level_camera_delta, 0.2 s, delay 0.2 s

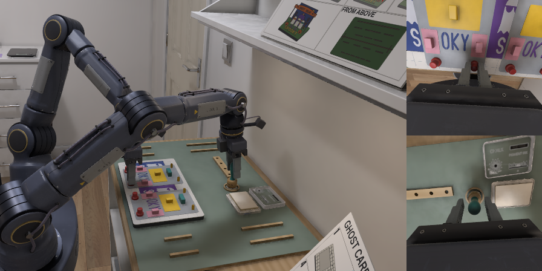R 131 556 1067, 13 99 4, 30 0 -95, 42. L -175 583 1026, 0 100 0, 31 0 -95, 14. Base. Camera 626, 3 39 92, 100 -7 0

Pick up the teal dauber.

R501500500500500500458 L500500500500500500511
